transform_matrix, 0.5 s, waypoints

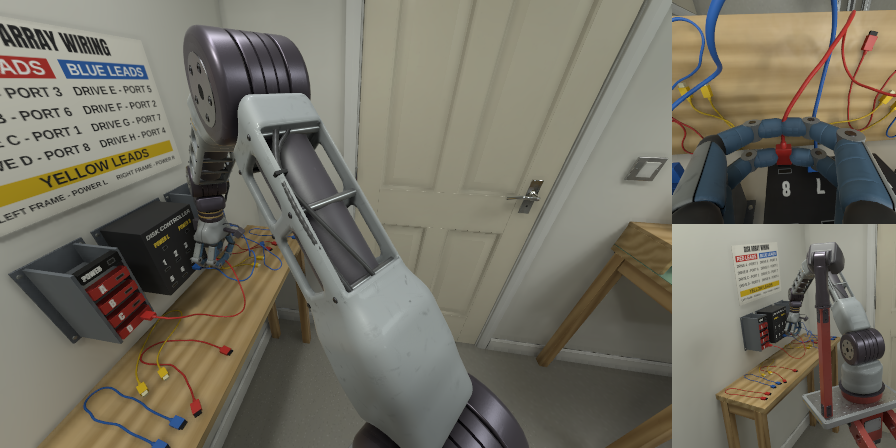R 913 45 961, 7 12 -99, -63 77 5, 0, tips 18 -6 129, 18 3 128, -18 13 129, -18 -15 130. Base. Camera 277 132 1414, 65 -56 -51, -65 -76 0
matrix: -0.771 -0.633 0.066 0.913 -0.623 0.772 0.123 0.045 -0.129 0.053 -0.990 0.961; gripper: 0.000; thumb: 0.018 -0.006 0.129; index: 0.018 0.003 0.128; middle: -0.018 0.013 0.129; ring: -0.018 -0.015 0.130
base: 0.000 0.000 0.000

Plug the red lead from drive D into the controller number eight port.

matrix: -0.771 -0.633 0.066 0.922 -0.624 0.772 0.122 0.052 -0.128 0.053 -0.990 0.959; thumb: 0.018 0.008 0.117; index: 0.018 -0.019 0.110; middle: -0.018 -0.012 0.111; ring: -0.018 0.011 0.111
base: 0.000 0.000 -0.001
